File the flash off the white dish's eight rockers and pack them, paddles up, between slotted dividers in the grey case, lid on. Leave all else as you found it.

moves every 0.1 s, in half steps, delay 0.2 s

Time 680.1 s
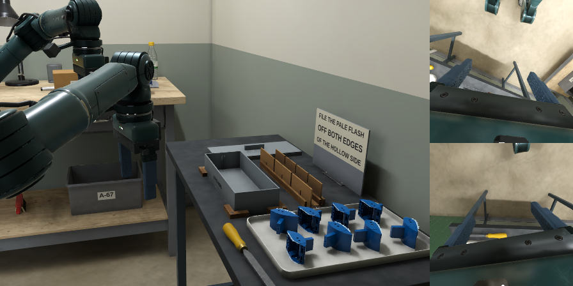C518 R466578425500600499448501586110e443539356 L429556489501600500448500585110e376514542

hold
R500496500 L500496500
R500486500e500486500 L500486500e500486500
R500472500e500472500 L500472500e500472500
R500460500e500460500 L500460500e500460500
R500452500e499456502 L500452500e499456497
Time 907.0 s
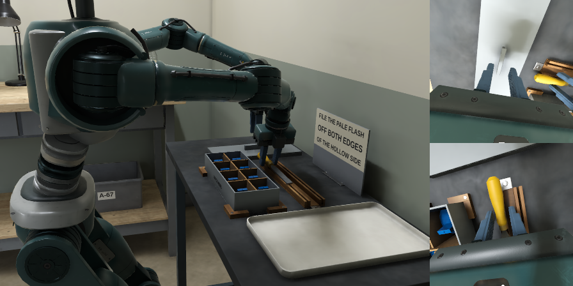C518 R543608538492596528596500527030e524536454 L536597580500600501528501404030e467517595

hold
hold
hold
hold
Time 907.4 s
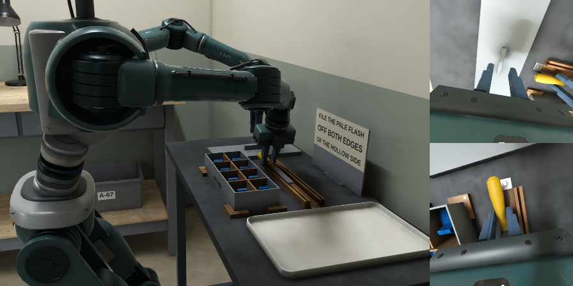C518 R543608538492596528596500527019e524536454 L536597580500600501528501404030e467517595

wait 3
R500484500
R499468497
R498448490
R493440477
R489438453
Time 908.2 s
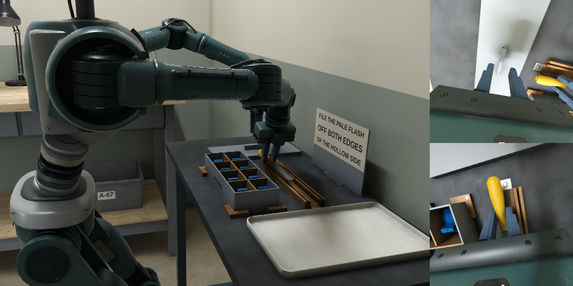C518 R543604538492596528596500527018e525533452 L536597580500600501528501404030e467517595

R483448428
R476466403499498502500
R469484386499496502500
R465494376e505470379
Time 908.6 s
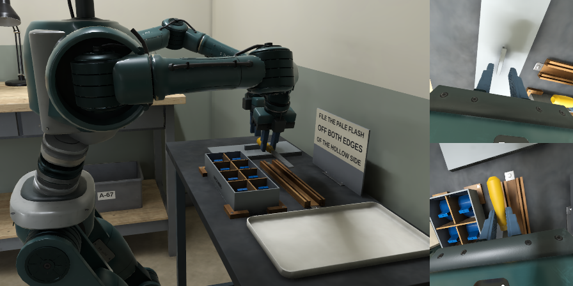C518 R541592526493596528596499527018e530524436 L536597580500600501528501404030e467517595

R465496376498496499500
R466496374
R467496375497498501500
R466496372497498501500
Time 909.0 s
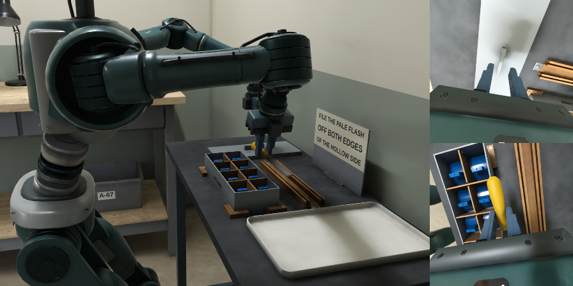C518 R534590501492596527596499530018e529518411 L536597580500600501528501404030e467516595

R466496372497496501500
R466498374e443500381
R466496372498496499500e428504383
R466496372e413510383
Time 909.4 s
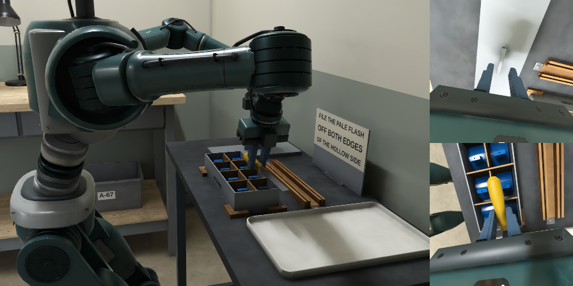C518 R527590475492596526595500531018e520518385 L536597580500600501528501404030e467516595

R467498375
R469500380497498501500
R471508390497496501500
R477522410
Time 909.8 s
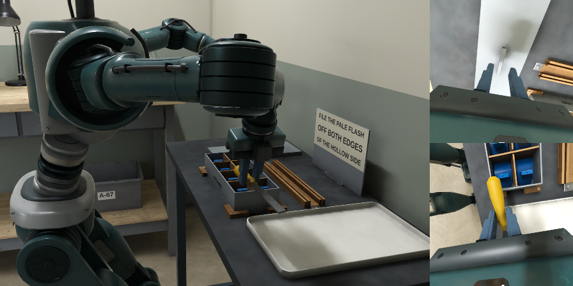C518 R521589452492596526595499532018e506520367 L536597580500600501528501404030e467517595

R483538433
R490556460
R495568482
R499568493
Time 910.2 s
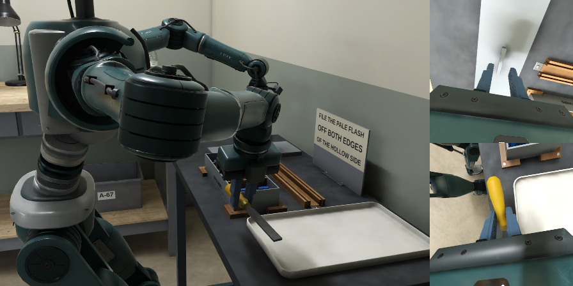C518 R515594432490596526594500534018e486528353 L536597580500600501528501404030e467517595

R499560497
R500542500
R500528500
R500514500
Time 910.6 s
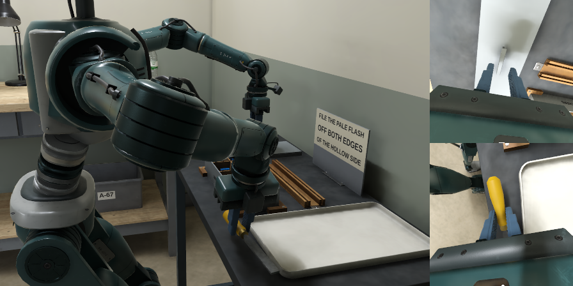C518 R515607431490596525594501534018e488529354 L536597580500600501528501404030e467517595

hold
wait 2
R500500500
R500506500
R500510500
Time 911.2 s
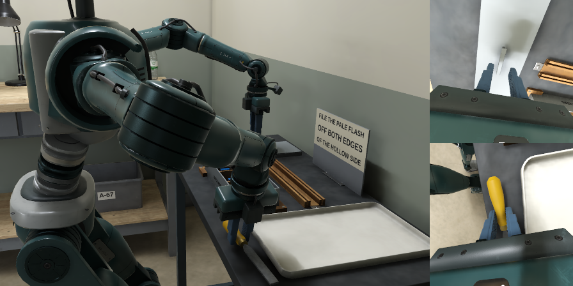C518 R515610431490596525594500534018e489530354 L536597580500600501528501404030e467517595

R500512500
R500508500
R500504500
hold
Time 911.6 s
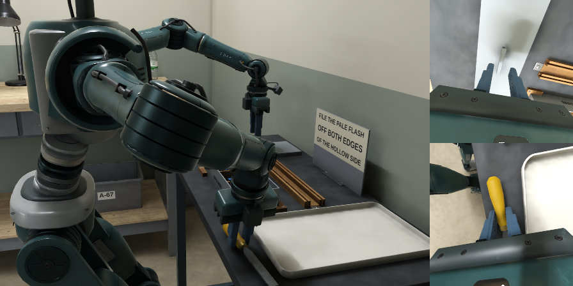C518 R515613431490596525594501534018e490530355 L536597580500600501528501404030e467517595

hold
R500500500501498498513
hold
R500500500500500500500
hold
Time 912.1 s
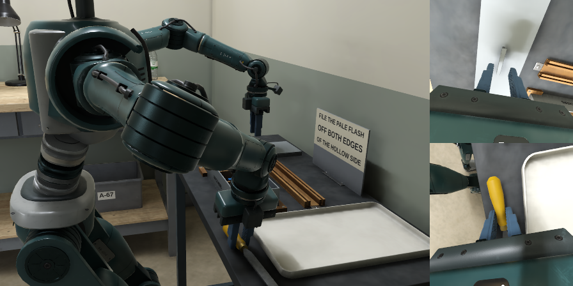C518 R515613431491596525594500535024e490530355 L536597580500600501528501404030e467517595

R500498500
R500488500
R500476500
R503462503498508499500
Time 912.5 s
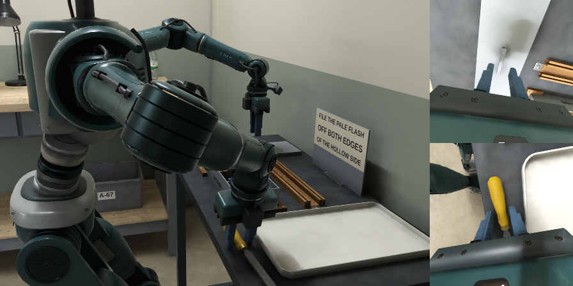C518 R515613431491596525594500535031e490530355 L536597580500600501528501404030e467517595

R506452505494518499500
R511444509489532499500
R516442512483548499500
R523448517478564501500
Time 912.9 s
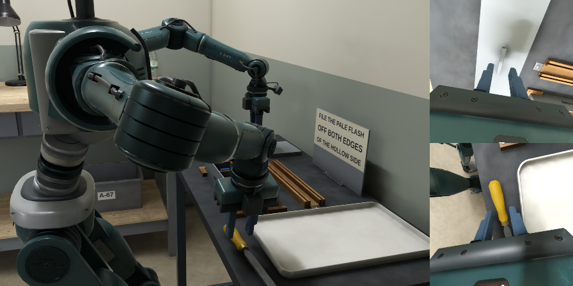C518 R516604431493597523597500526031e489529354 L536597580500600501528501404030e467517595

R526456521474574504500
R529460522473582505500e575464552
R531460523474584508509
R529460522474584512500
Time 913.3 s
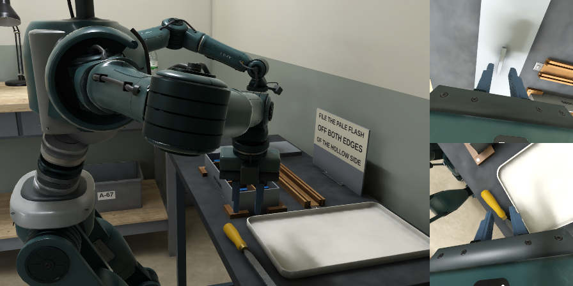C518 R521593435501600508598501479031e501524362 L536597580500600501528501404030e467516595

R528460521476584518500
R529460522480584519500e545468556
R529460522483584523500
R529460522486582525500
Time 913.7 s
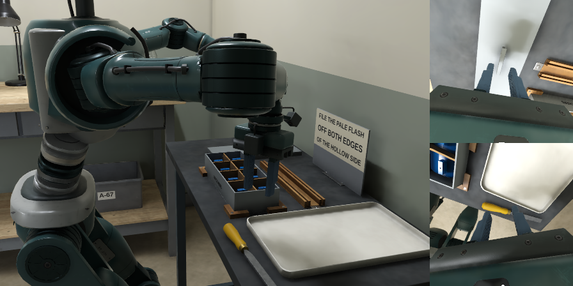C518 R527584440491599492568500427040e512517374 L536597580500600501528501404030e467516595

R529458524488582525500
R529460524492582527500
R528460521496582527500
R525466518500572524500
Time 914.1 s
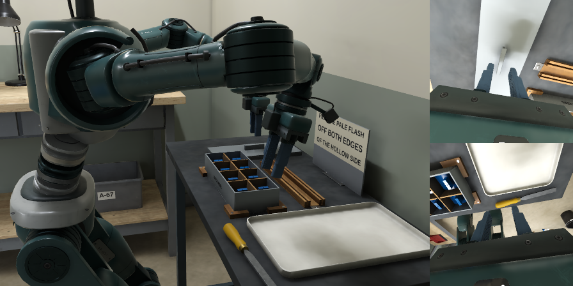C518 R533575445470595495515499401040e517514381 L536597580500600501528501404030e467516595

R523470517502562521500
R516478512502544514500
R512486508503528508500e497496497
R505494504503514503500e498492499
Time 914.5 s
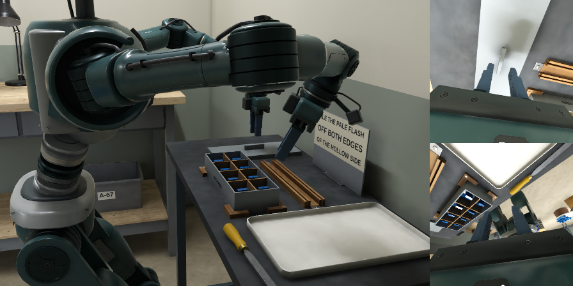C518 R538569449456589514466498406040e517515381 L536597580500600501528501404030e467516595

hold
R500500500500500500500
hold
L500502500500500500492
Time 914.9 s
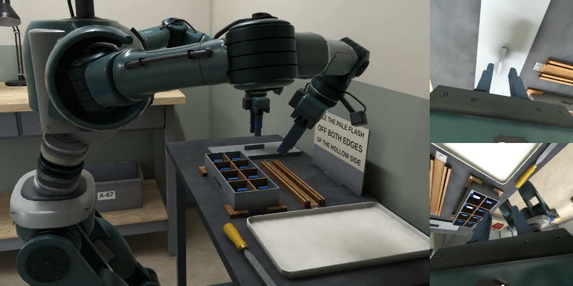C518 R539567450456588519458498409040e517514381 L536597580500600501528501404030e467516595

L498508499
L497516501
L496530500498500499500
L494540499
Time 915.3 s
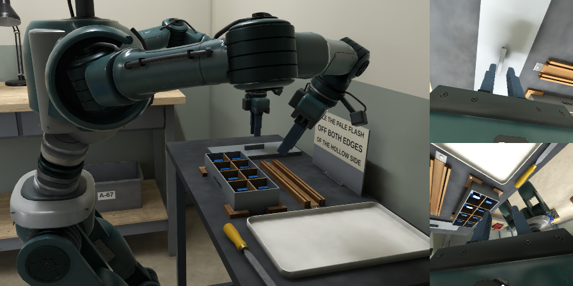C518 R539567450456588519458498409040e517513381 L536599580500600501528501404022e467517595

L496542500
L497540501
L500530500
L500520500
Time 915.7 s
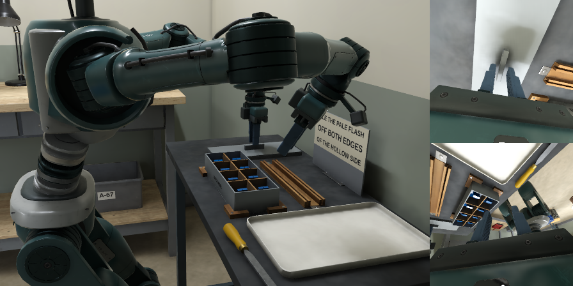C518 R539567450456588519458498409040e517513381 L535607580500600500528500404022e467521595

hold
L500502500
L500500500498502499478
hold
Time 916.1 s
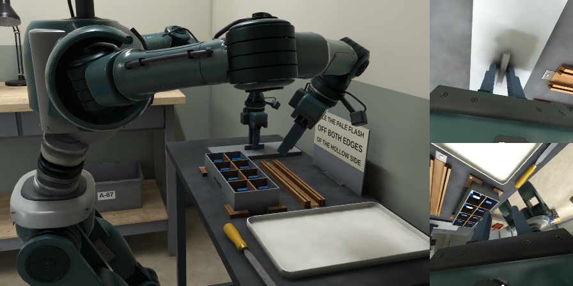C518 R539567450456588519458498409040e517513381 L535610580500600501528500404022e468523595

L500500500500500500500
hold
hold
hold
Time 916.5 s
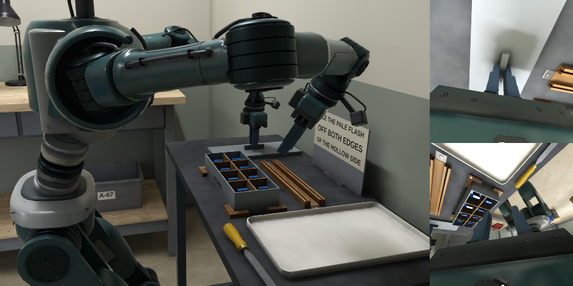C518 R539567450456588519458498409040e517513381 L535610580501600500527500404009e468523595

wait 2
L500490500
L498478499
L500462496500502500500
L498450490500506500500
L495442478500514500500
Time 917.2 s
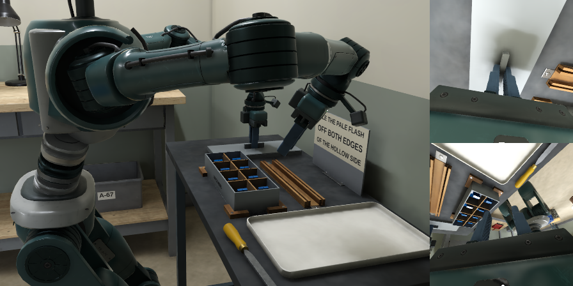C518 R539567450456588519458498409040e517513381 L534607580501600500527500404009e467521595

L490440460500524500500e492462498
L485448438503538499500
L480462420503550499500
L476474408503558499500
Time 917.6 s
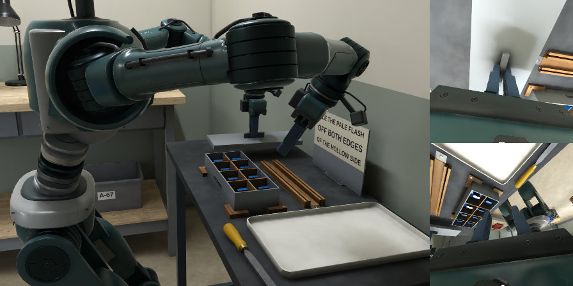C518 R539567450456588519458498409040e517514381 L533595574501600500514500401009e465514595

L476482403503560499500
L476488399503562499500
L476494399503560499500
L476498399501560498500e534488465
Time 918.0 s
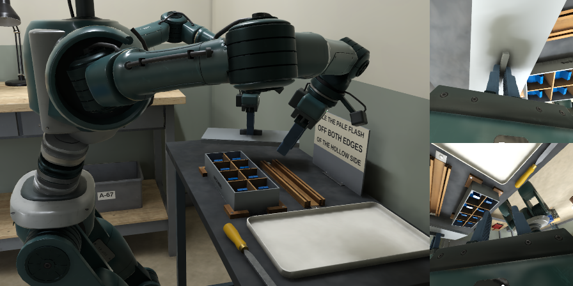C518 R539567450456588519458498409040e517514381 L529590554502600502472503404009e469510591

L474498398501562498500
L476498399501562498500
L475498401501562498500
L476500403501560498500
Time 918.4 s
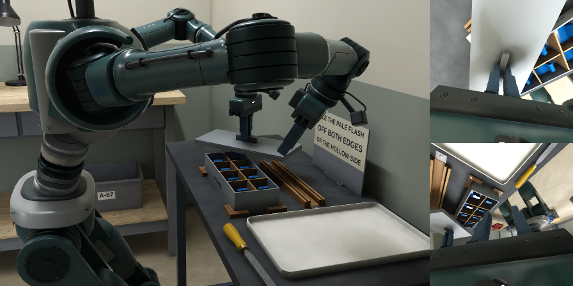C518 R539567450456588518458498409040e517514381 L524590532505600502433505426009e477508583

L477500406501558498500
L481502423499548497500e531496452
L485504438499538497500
L491504463499522497500
